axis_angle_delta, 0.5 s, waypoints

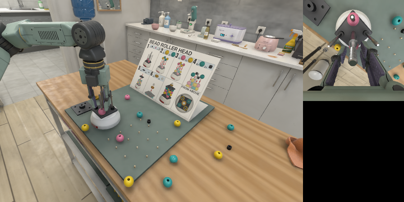R 581 -97 125, 0 0 -100, 56 -83 0, 35. Base. Camera 300 -506 470, 69 44 -57, 57 -82 6

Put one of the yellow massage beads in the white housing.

position: -0.9 -1.8 9.9; rotation: -0.07 -0.03 -1.00 2.2
